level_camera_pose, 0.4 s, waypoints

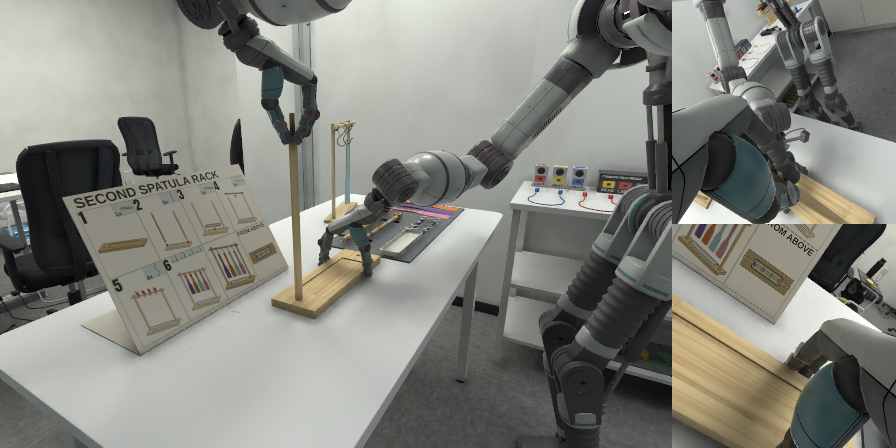R 21 400 911, -1 100 0, -87 -1 49, 106, tips 21 -4 153, 29 124 155, 5 121 155. L -82 58 729, 0 100 2, -89 1 -45, 0, tips 25 -47 152, 34 -64 153, 9 -71 154. Base. Camera 420, 0 30 95, 100 1 0
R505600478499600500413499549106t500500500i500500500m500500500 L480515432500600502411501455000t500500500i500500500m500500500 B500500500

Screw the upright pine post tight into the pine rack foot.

R506601478500600500413500549091t500518502i500492502m500492501 L480515433500600502410501455003t500501500i500498500m500499500
